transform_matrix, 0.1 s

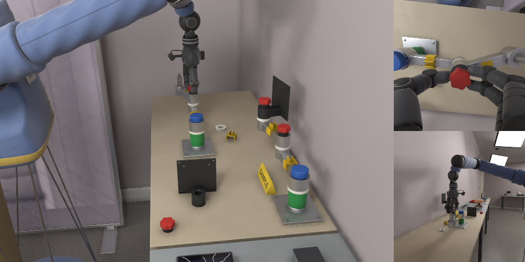R 696 97 164, 0 -2 -100, 6 100 -2, 29, tips 0 -27 158, 15 24 160, -15 25 160. Base. Camera 446 -1354 712, 16 88 -44, 98 -19 -3
matrix: -0.998 0.061 -0.001 0.696 0.061 0.998 -0.022 0.097 0.000 -0.022 -1.000 0.164; gripper: 0.029; thumb: 0.000 -0.027 0.158; index: 0.015 0.024 0.160; middle: -0.015 0.025 0.160
base: 0.000 0.000 0.000

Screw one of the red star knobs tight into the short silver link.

matrix: -0.879 0.477 -0.003 0.695 0.477 0.879 -0.022 0.098 -0.008 -0.021 -1.000 0.163; gripper: 0.014; thumb: 0.000 -0.024 0.157; index: 0.015 0.022 0.159; middle: -0.015 0.019 0.157
